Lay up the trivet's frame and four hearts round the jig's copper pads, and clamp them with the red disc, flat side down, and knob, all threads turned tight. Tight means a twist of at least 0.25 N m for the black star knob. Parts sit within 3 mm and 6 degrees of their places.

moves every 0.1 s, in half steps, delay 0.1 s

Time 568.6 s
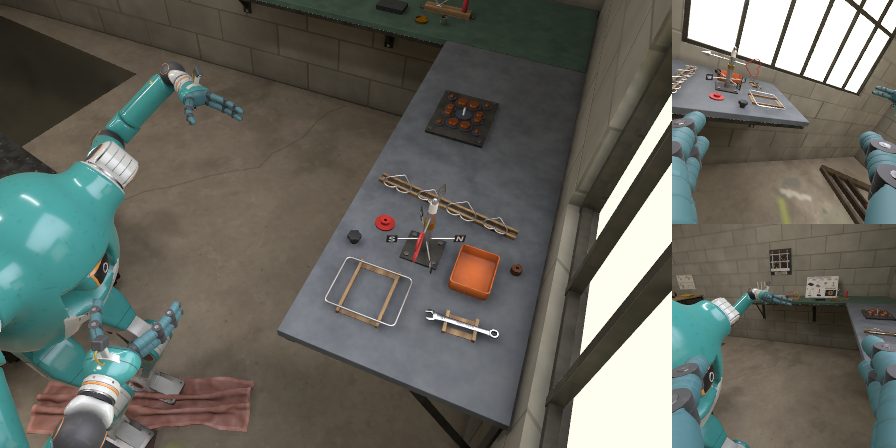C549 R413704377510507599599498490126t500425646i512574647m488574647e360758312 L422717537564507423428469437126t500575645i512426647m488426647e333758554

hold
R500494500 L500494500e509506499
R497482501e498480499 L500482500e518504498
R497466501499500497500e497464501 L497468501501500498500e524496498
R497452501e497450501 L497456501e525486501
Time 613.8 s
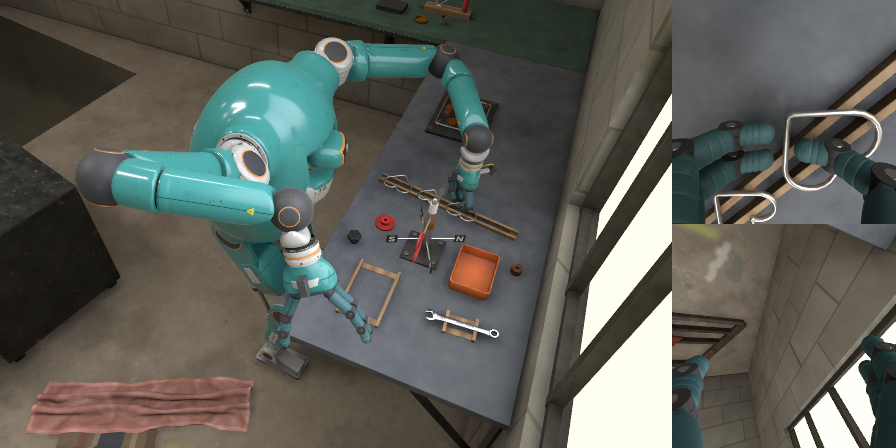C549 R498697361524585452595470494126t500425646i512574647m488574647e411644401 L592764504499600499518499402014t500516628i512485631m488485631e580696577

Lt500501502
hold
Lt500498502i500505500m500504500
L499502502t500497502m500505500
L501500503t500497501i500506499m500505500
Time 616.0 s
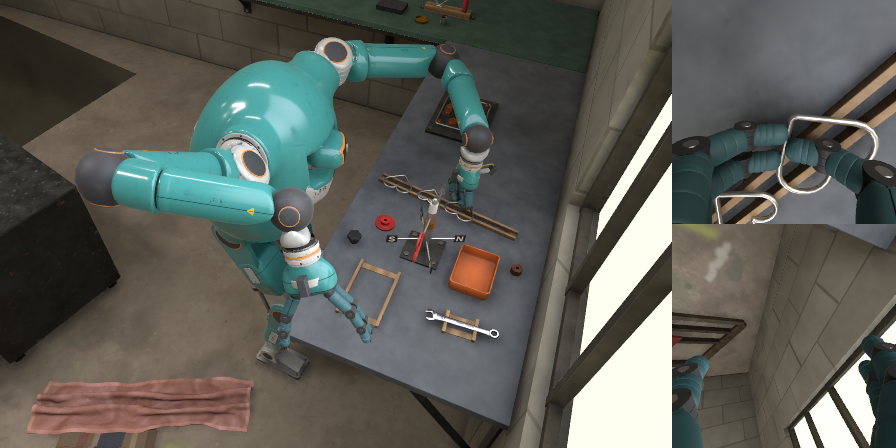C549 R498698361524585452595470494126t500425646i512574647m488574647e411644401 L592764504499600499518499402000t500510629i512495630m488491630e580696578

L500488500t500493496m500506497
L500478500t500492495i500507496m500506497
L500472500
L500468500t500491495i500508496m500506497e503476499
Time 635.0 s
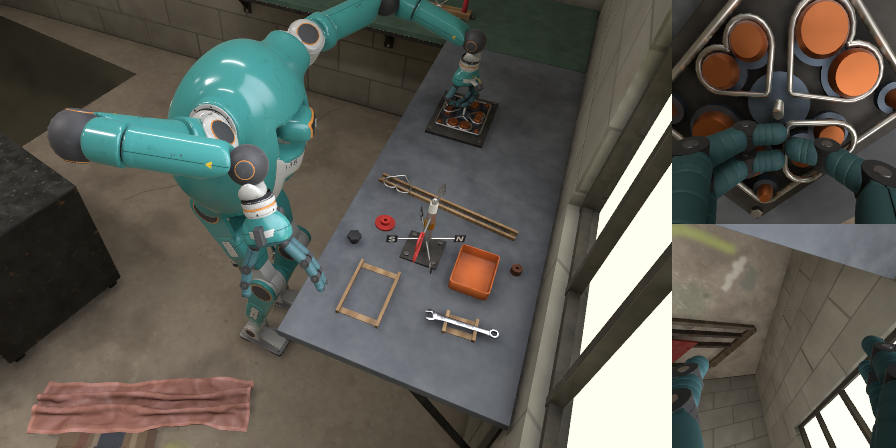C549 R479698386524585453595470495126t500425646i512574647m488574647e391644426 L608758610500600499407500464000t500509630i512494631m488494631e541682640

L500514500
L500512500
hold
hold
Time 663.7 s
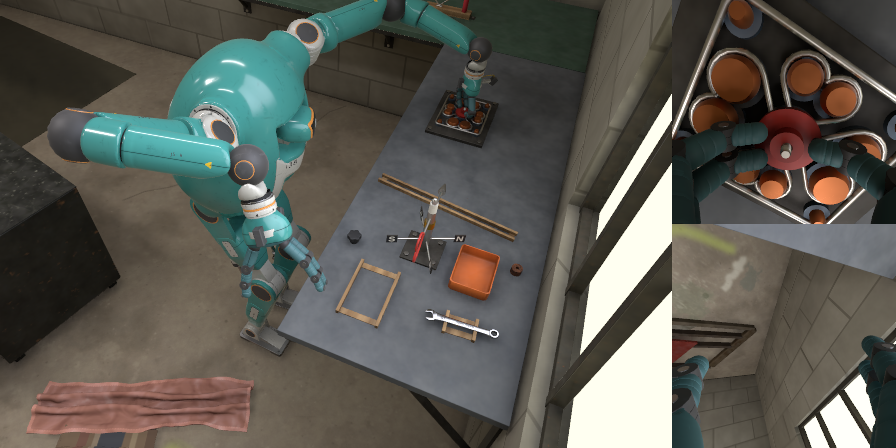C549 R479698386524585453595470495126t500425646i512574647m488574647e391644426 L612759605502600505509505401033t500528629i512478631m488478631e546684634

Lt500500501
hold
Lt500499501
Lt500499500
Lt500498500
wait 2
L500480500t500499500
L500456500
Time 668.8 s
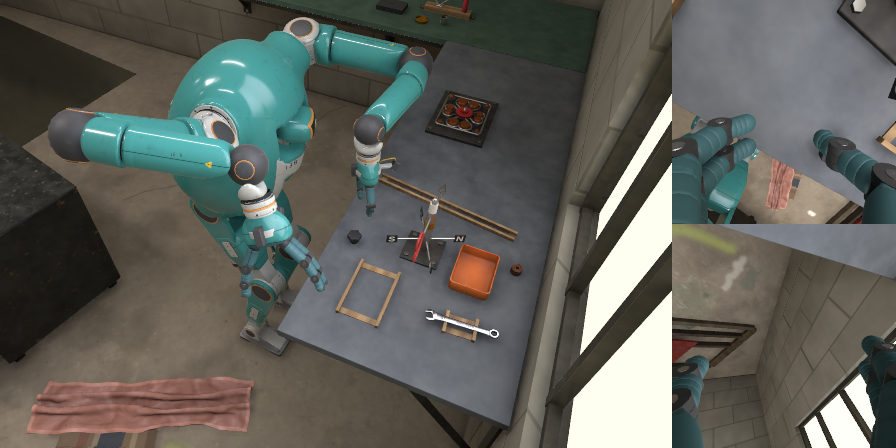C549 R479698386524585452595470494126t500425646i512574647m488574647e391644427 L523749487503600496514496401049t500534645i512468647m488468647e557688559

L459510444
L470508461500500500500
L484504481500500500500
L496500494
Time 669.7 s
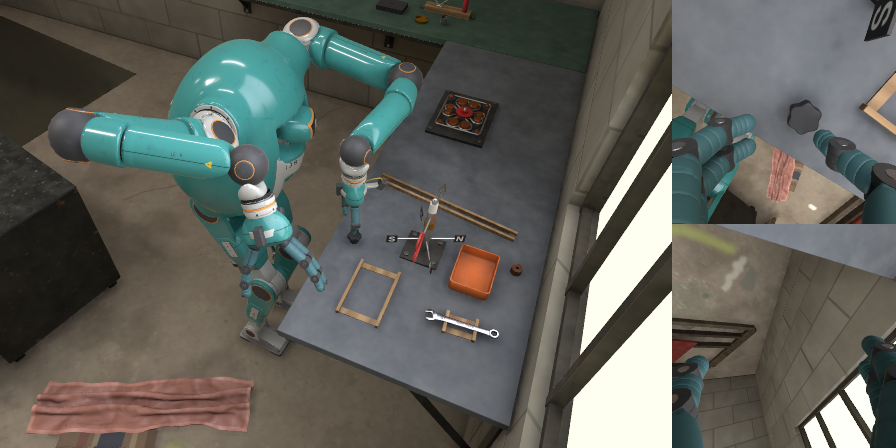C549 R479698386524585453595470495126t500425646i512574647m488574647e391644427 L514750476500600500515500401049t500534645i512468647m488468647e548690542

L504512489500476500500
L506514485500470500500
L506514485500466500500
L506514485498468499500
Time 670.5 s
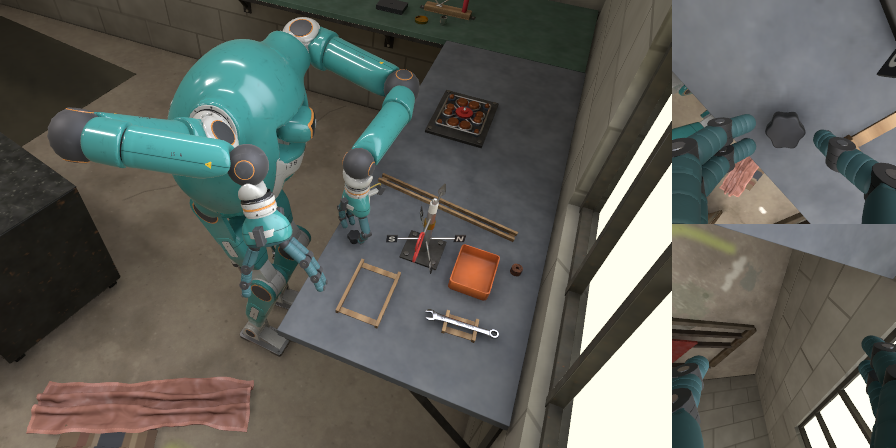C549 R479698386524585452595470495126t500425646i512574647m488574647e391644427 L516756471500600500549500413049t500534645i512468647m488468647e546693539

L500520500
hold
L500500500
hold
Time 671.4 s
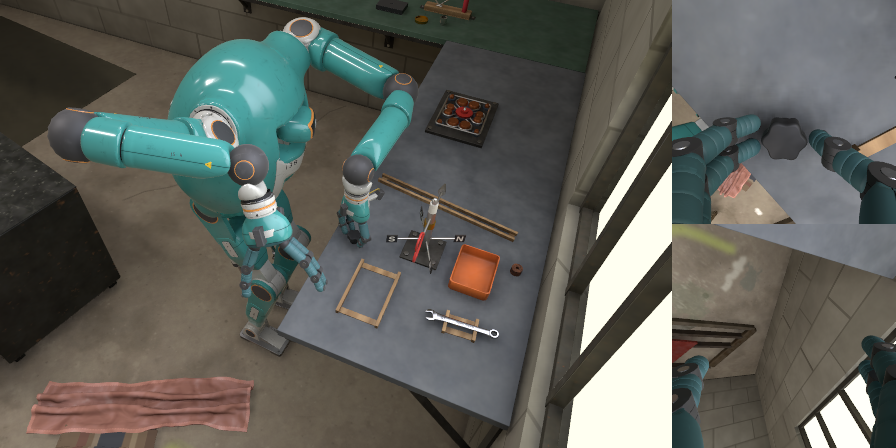C549 R479698386524585453595470495126t500425646i512574647m488574647e391644427 L516760470500600500550500413039t500529645i512473647m488473647e546696539

Lt500495500i500505500m500505500
Lt500495500i500505500m500505500
Lt500501500i500501500m500505500
Lt500496499i500504499m500503499
Lt500487496i500510497m500509497
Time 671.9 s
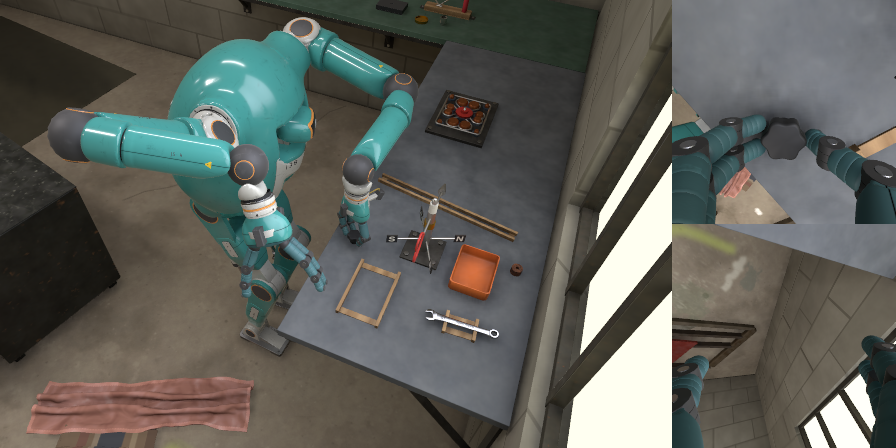C549 R479698386524585453595470495126t500425646i512574647m488574647e391644427 L516760470500600500550500413033t500527646i512477647m488478647e546696539

Lt500478492i500515495m500514495
Lt500478491i500516494m500515494
Lt500478491i500517494m500517494
Lt500479492
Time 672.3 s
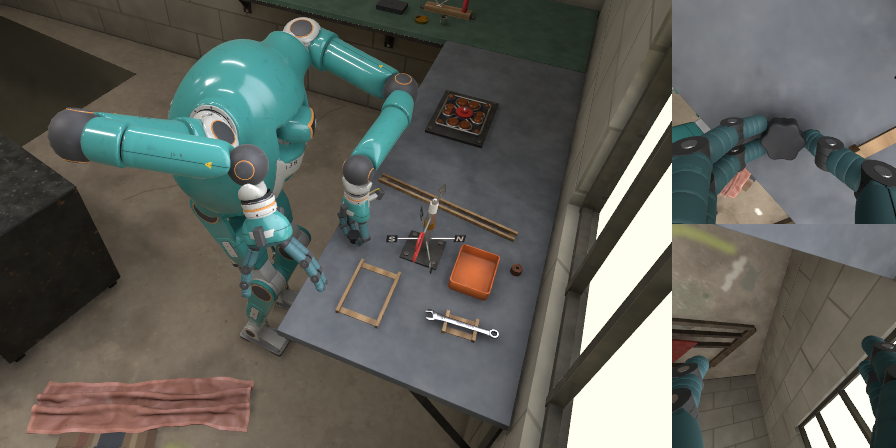C549 R479698386524585453595470495126t500425646i512574647m488574647e391644427 L516760470500600500550500413029t500524645i512478646m488478646e546696539

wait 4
L500498500
L500492500
L500484500
L500474500
L500464500
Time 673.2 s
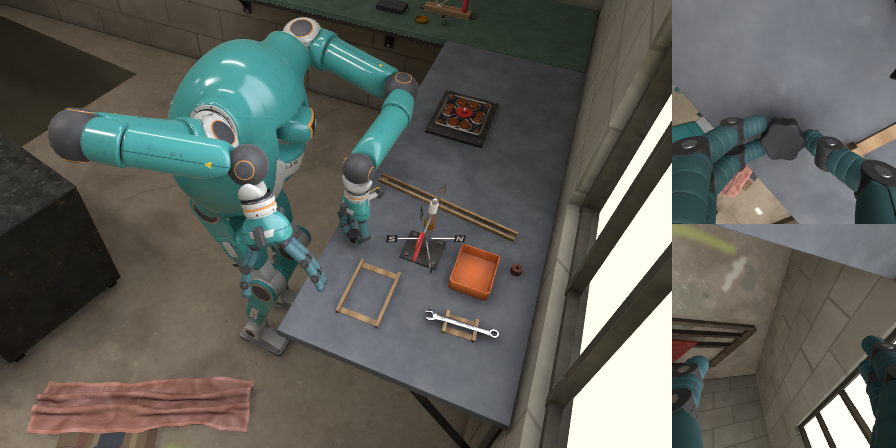C549 R479698386524585453595470495126t500425646i512574647m488574647e391644427 L516758470500600500550500413029t500524645i512478646m488478646e546694539

L500456500
L498458499
L500474500
hold
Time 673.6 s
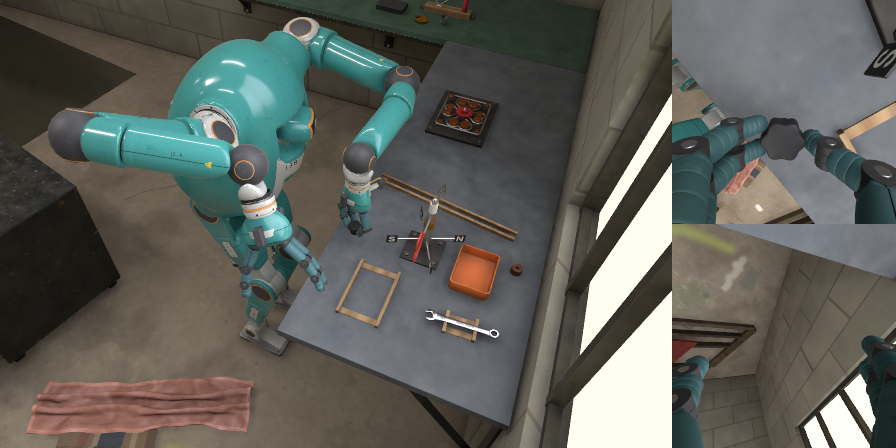C549 R478697386524585452595470495126t500425646i512574647m488574647e391644427 L516750470500600500550500413029t500524645i512478646m488478646e546689539

hold
hold
L505484508500492500500
L514472520497480501500
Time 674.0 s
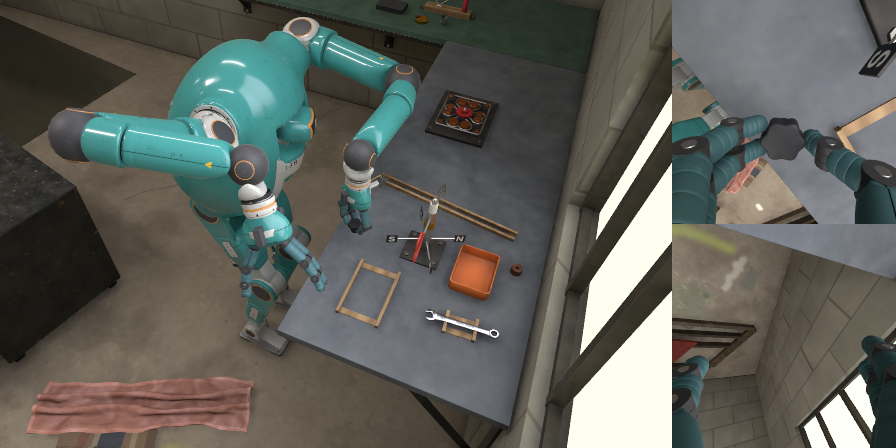C549 R479698386524585453595470495126t500425646i512574647m488574647e391644427 L516748471500600500552500414029t500524645i512478646m488478646e547689540

L532476546492464499500
L548488572488450498500
L559492587481440495500
L563492594473436492500
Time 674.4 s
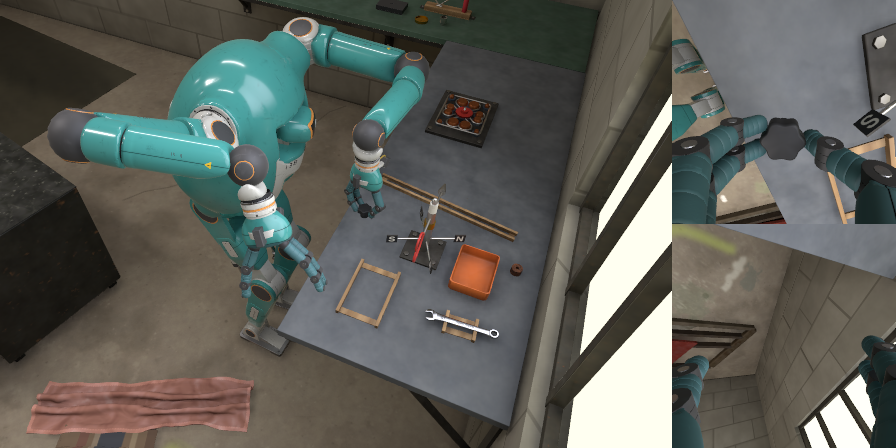C549 R479698386524585453595470495126t500425646i512574647m488574647e391644427 L526744484504599491578491438029t500524645i512478646m488478646e556687557

L562492596469436492500
L561492594469436492500
L563492594474434495500e508498631
L564492597479432499500e498494625
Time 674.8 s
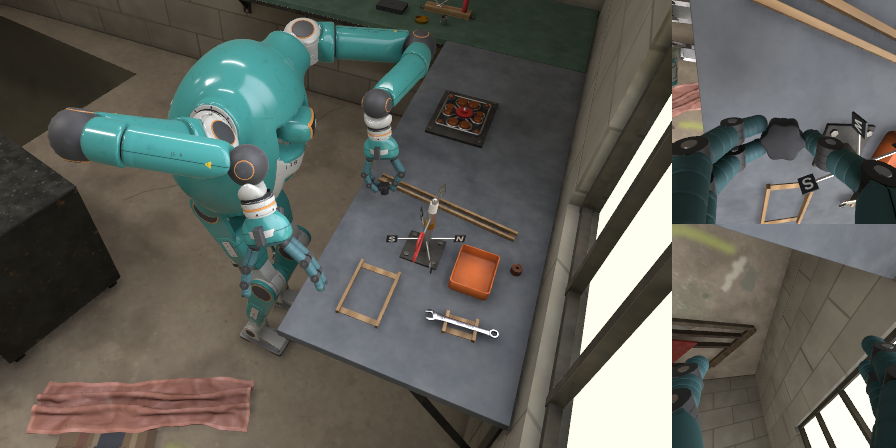C549 R479698386524585453595470495126t500425646i512574647m488574647e391644427 L538742502516595475595478478029t500524645i512478646m488478646e561688580

L566492596487432506500e488492615
L566496596494434511500e483490602
L568494596496434511500e475484595
L566498596495432509500e470486591
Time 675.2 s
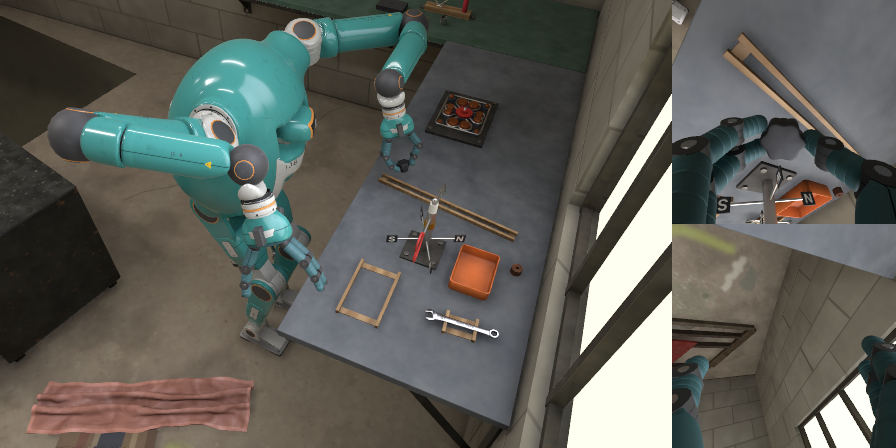C549 R479698386524585453595470495126t500425646i512574647m488574647e391644427 L553741523525594477594482529029t500524645i512478646m488478646e559686606

L566498596492432505500e464484589
L566500598490432503500e459484585
L566500598488434498500e454486583
L568498596486434492500e449478573
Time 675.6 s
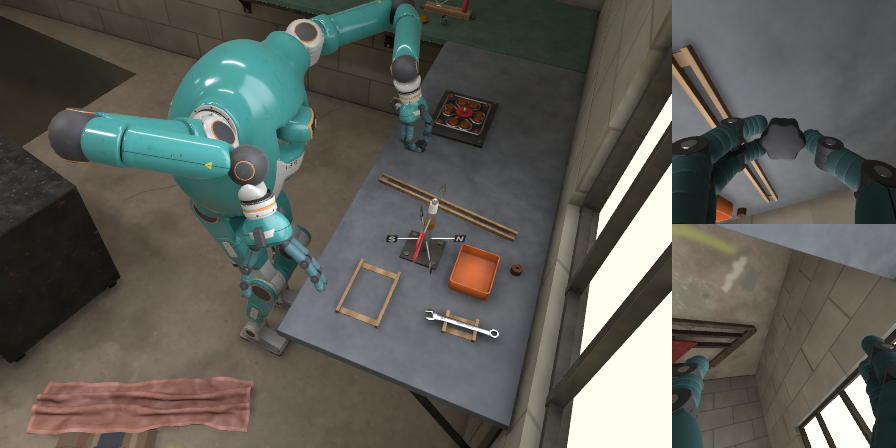C549 R479698386524585453595470495126t500425646i512574647m488574647e391644427 L569741547532594485564490576029t500524645i512478646m488478646e549682630

L566504596484434492500
L566504596483434494500
L566508596485434505500
L568504596487434517500
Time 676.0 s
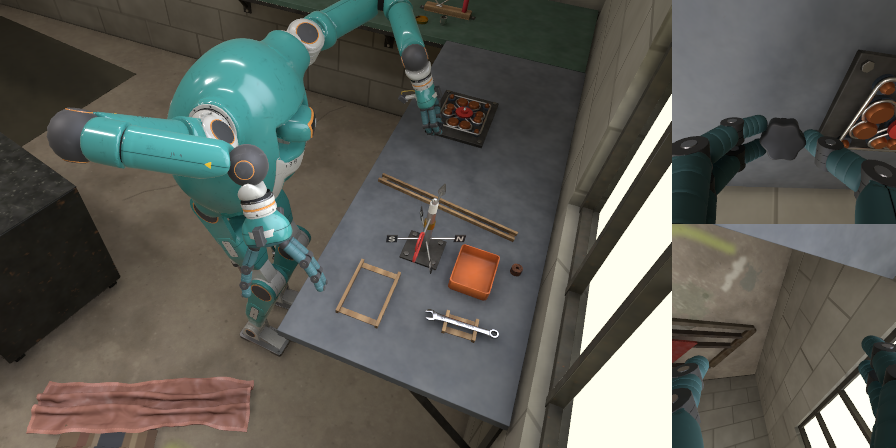C549 R479698386524585453595470495126t500425646i512574647m488574647e391644426 L582741565540591492525498597029t500524645i512478646m488478646e540678640

L566504591490436526500
L565506589492440533500
L566506587492440538500
L564506584493440536500
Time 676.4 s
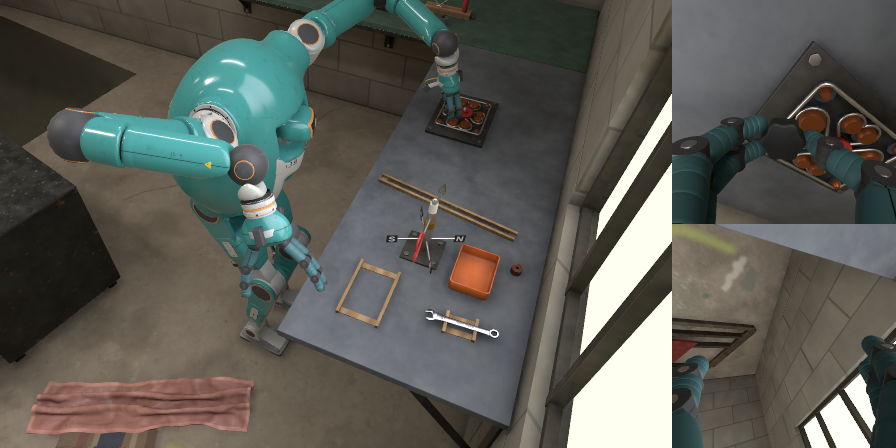C549 R478698386524585453595470495126t500425646i512574647m488574647e391644426 L598743587518598500472505596029t500524645i512478646m488478646e538678643

L559504580493442529500e524512477
L552504573496448522500
L541502561499458513500
L531502544500468504500
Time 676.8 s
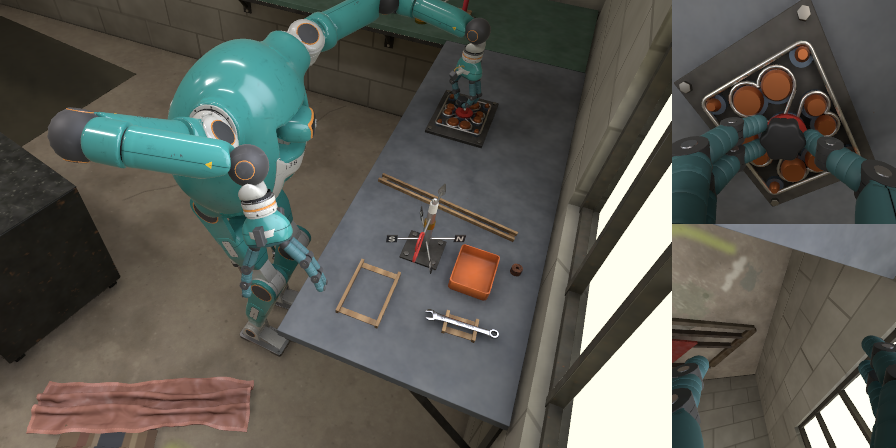C549 R479698386524585452595470495126t500425646i512574647m488574647e391644427 L608744603500600499438500578029t500524645i512478646m488478646e543681638

L517502523
L505502508500496500500
hold
hold
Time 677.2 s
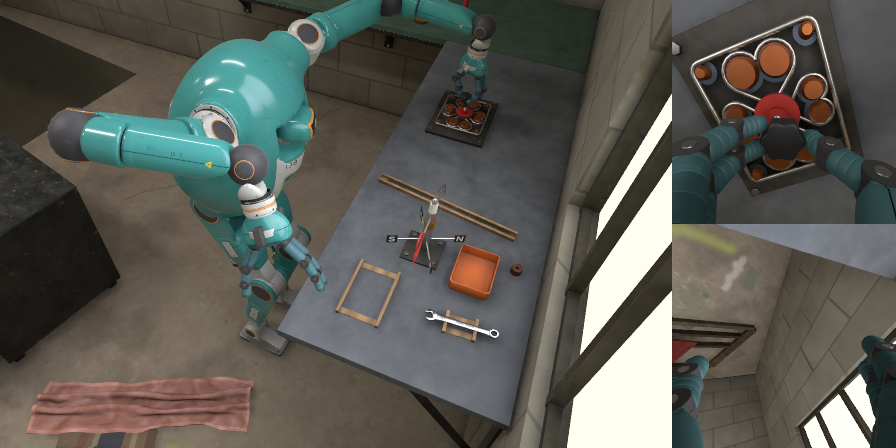C549 R479698386524585452595470495126t500425646i512574647m488574647e391644427 L611744606499600499432500573029t500524645i512478646m488478646e543682637

L503506497501494498500
L506512496501488498500
L506514496500488500500
L504512495500492500500
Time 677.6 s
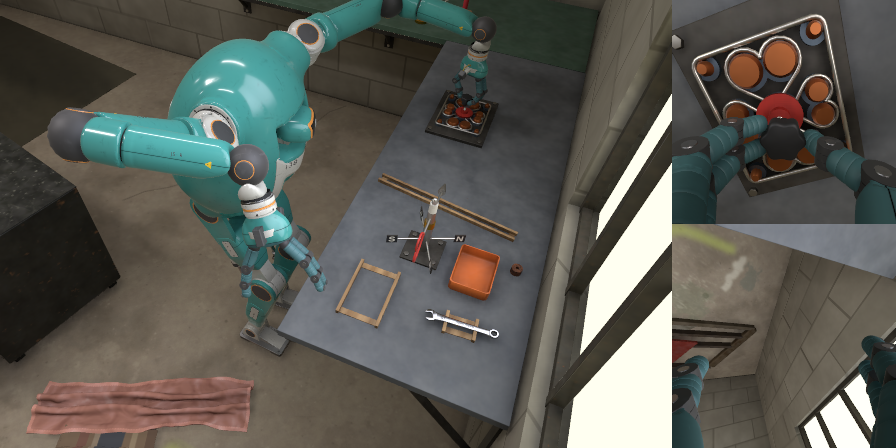C549 R479698386524585453595470495126t500425646i512574647m488574647e391644427 L612746605500600499427500569029t500524645i512478646m488478646e544683637

L501510496500496500500
L501508498
L502508501
L500508500
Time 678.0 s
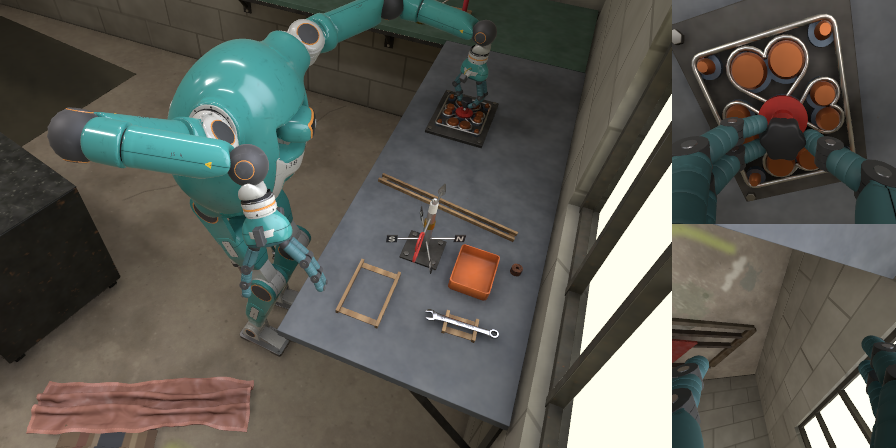C549 R479698386524585453595470495126t500425646i512574647m488574647e391644427 L612748604500600499426500568029t500524645i512478646m488478646e544683636

L500508500
L500508500
hold
hold
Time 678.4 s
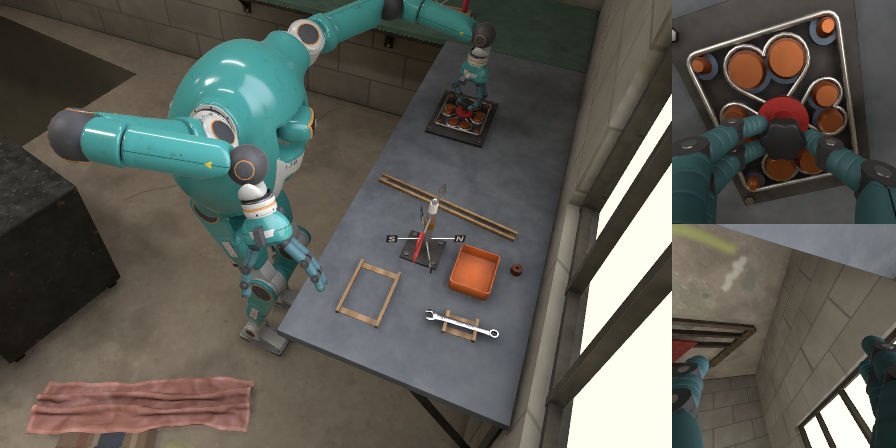C549 R479698386524585453595470495126t500425646i512574647m488574647e391644427 L612750605500600499426501568029t500524645i512478646m488478646e544684636

L500502500500546500500
L500502500500592500500
L500502500500610500500
L500502500499612502500
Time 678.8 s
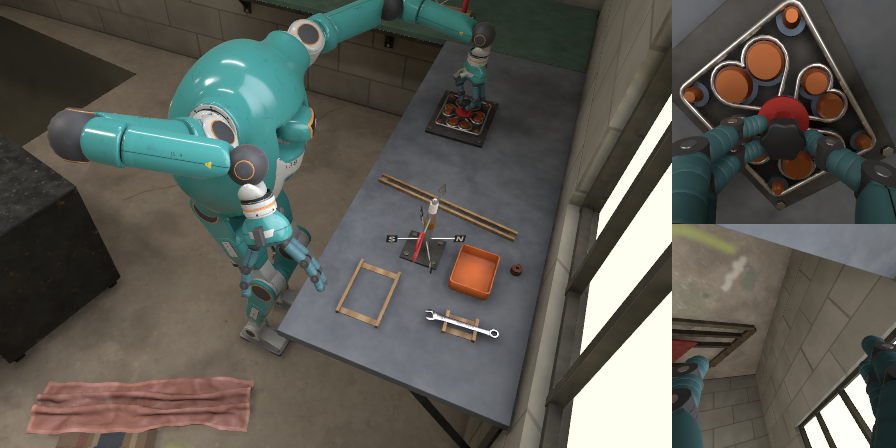C549 R479698386524585453595470495126t500425646i512574647m488574647e391644427 L612750605500600499471501596029t500524645i512478646m488478646e544685636

L502502501500612500500
L502502501500612500500
L502500501500614500500
L502502501500612500500
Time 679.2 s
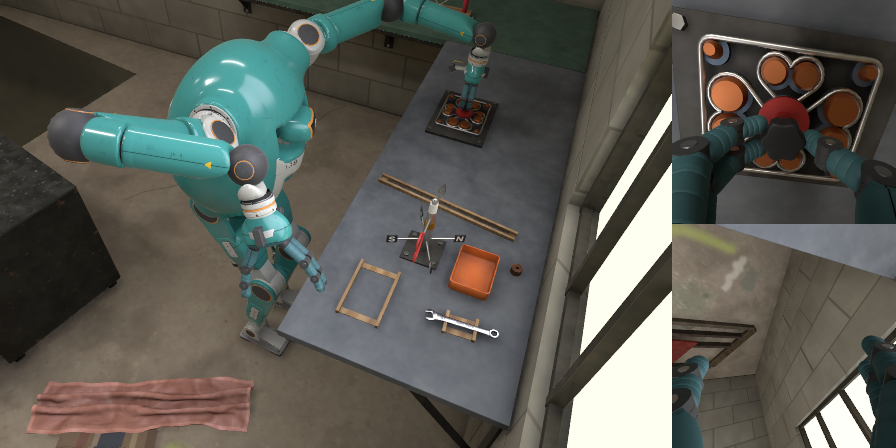C549 R478698386524585453595470495126t500425646i512574647m488574647e391644427 L612750605499600499542501591029t500524645i512478646m488478646e545685636

L502502501498612499500
L502502501498612499500e497496501
L502502501501612498500
L502502501501614498500
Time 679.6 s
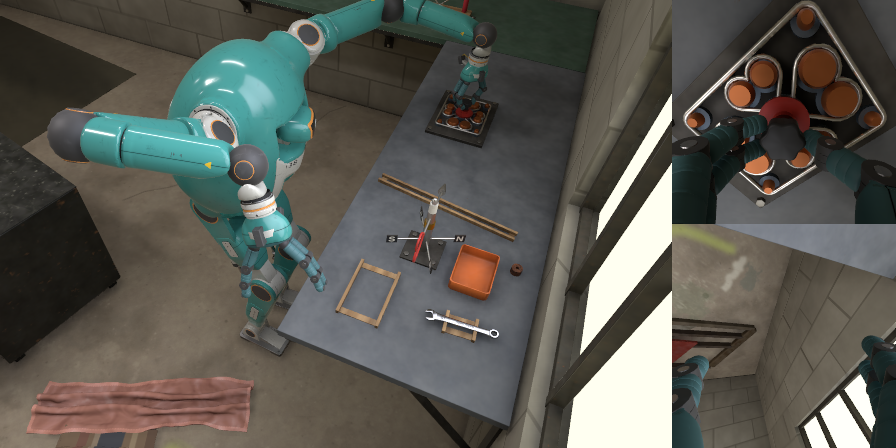C549 R478698386524585453595470494126t500425646i512574647m488574647e391644427 L612750604499600499598501520028t500524645i512478646m488478646e545685636

L502502501500614500500
L503502499500612500500
L503502499498612499500
L503502499498612499500
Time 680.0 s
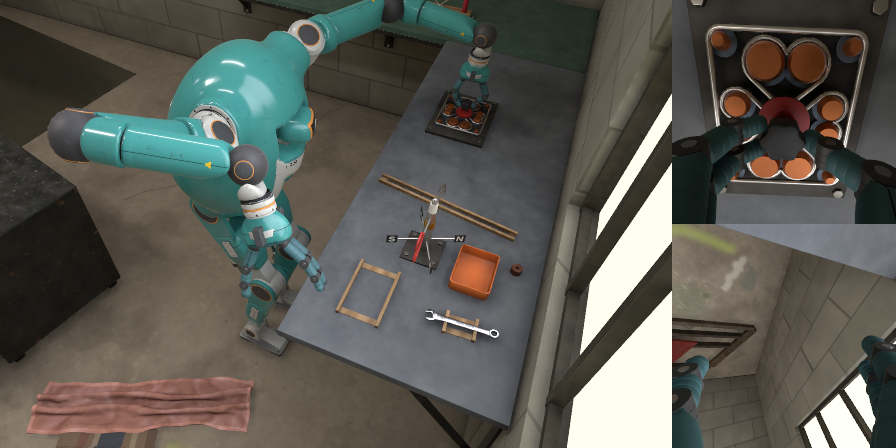C549 R478698386524585453595470495126t500425646i512574647m488574647e391644427 L612750604499600499581500441028t500524645i512478646m488478646e545686636

L503502499498612499500
L501502498498612499500
L501502498498612499500
L501502498498614499500
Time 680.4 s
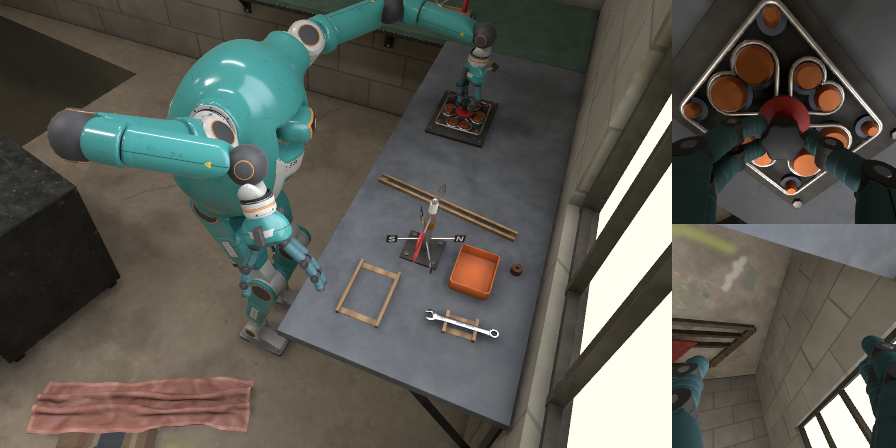C549 R478698386524585453595470495126t500425646i512574647m488574647e391644427 L612750604499600499521499402029t500524645i512478646m488478646e545687636

L501502498498614499500
L501502498498612499500
L501502498498614499500e497496501
L501502498498614499500
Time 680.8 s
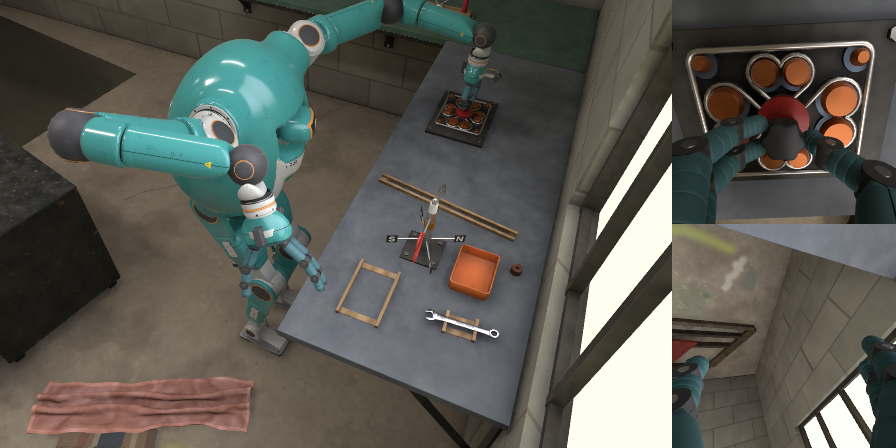C549 R478697386524585453595470495126t500425646i512574647m488574647e391644427 L612750604499600499434499425029t500524645i512478646m488478646e545687636

L501502498498612499500
L500502500498612499500
L500502500500614500500
L500502500500606500500
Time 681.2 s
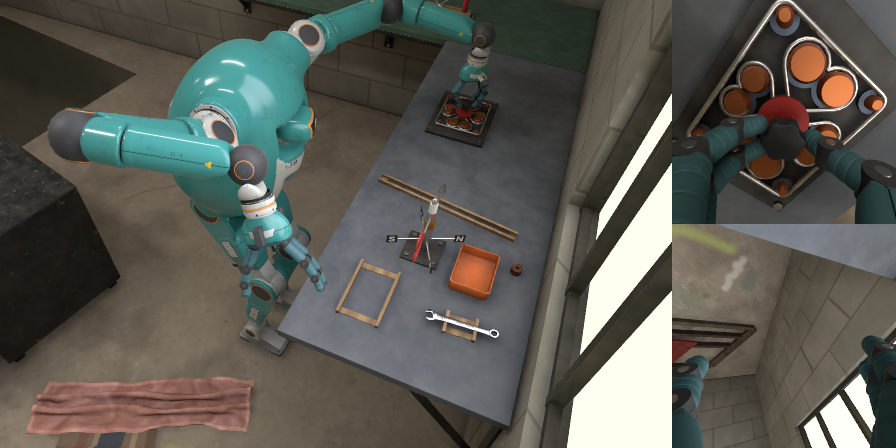C549 R478698386524585453595470495126t500425646i512574647m488574647e391644427 L612750604500600499401500488028t500524645i512478646m488478646e544687636

L500502500500566500500
L500502500499524502500
hold
L499502497500500500500
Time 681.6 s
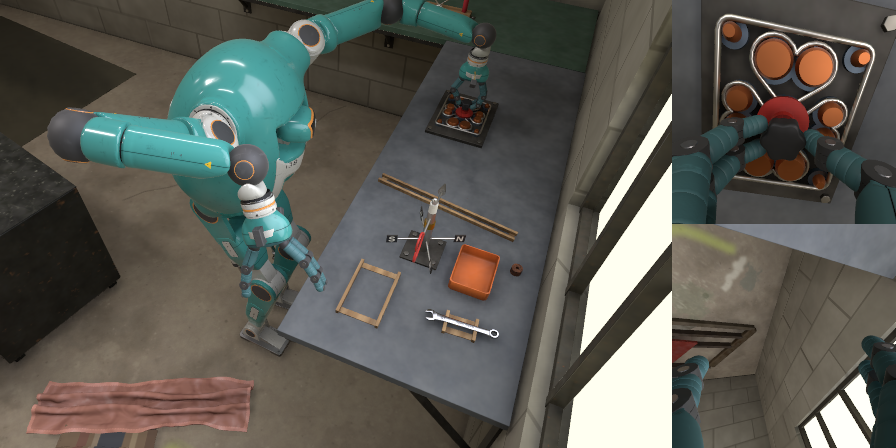C549 R478698386524585453595470495126t500425646i512574647m488574647e391644427 L612750604499600499404500528028t500524645i512478646m488478646e545687636

hold
hold
L500502500499498502500t500485495i500513496m500514496
L500502500499496502500t500495499i500504499m500505499
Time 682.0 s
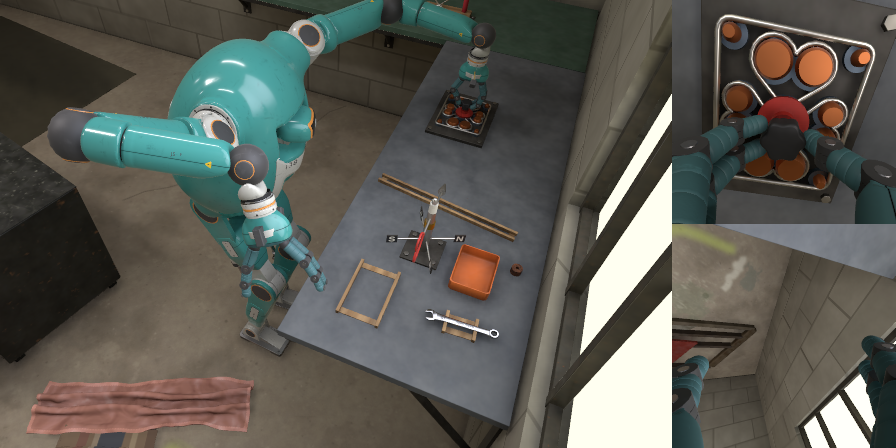C549 R478698386524585453595470495126t500425646i512574647m488574647e391644427 L612750604500600499404500528029t500524645i512478646m488478646e544687637

L499502497500494500500t500501500i500499500m500499500
L499502497500484500500t500502500i500498500m500498500
L499502497500448500500t500503500i500497500m500497500
L501502498499410502500i500497500
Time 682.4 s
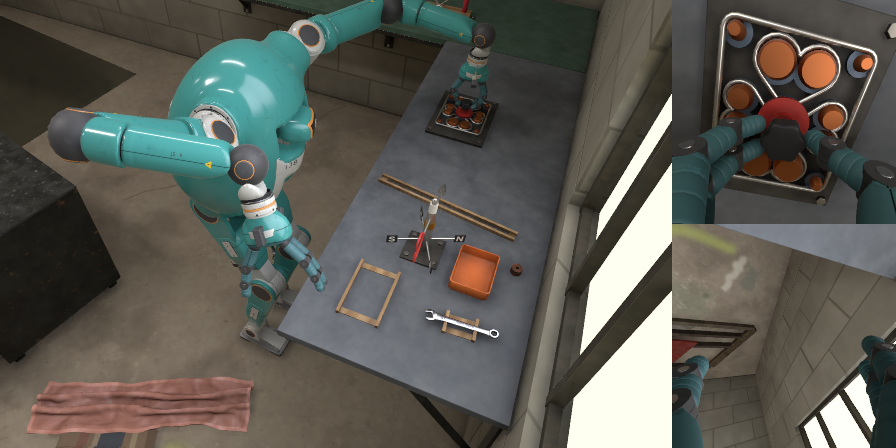C549 R478698386524585453595470495126t500425646i512574647m488574647e391644427 L612750604500600499401500511034t500527645i512476646m488475647e544687637

L500500500500392500500m500498500
L502498501502388501500t500500499m500499500
L502498501502388501500t500499500e501492496
L501500498500388500500t500500501i500499500m500499500
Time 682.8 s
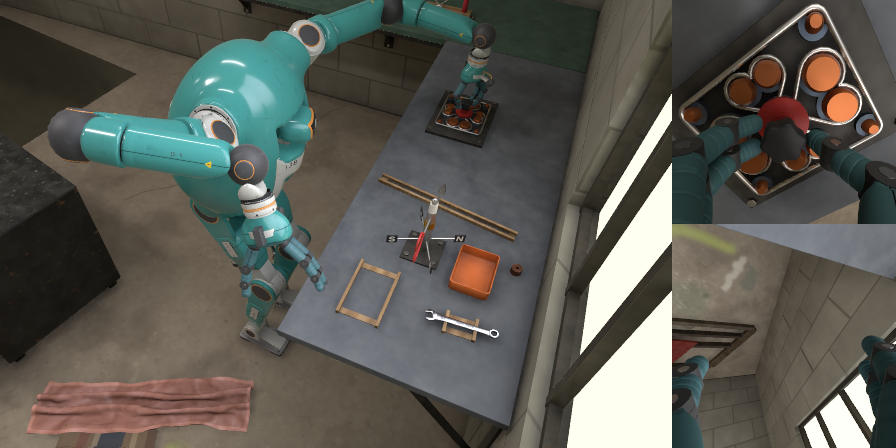C549 R478697386524585452595470495126t500425646i512574647m488574647e391644427 L612750604499600499424499435037t500528645i512474646m488474647e545687636

L500500500500388500500t500501501
L502502501500388500500i500499500m500499500
L502500501500388500500i500499500
L502500501502388501500
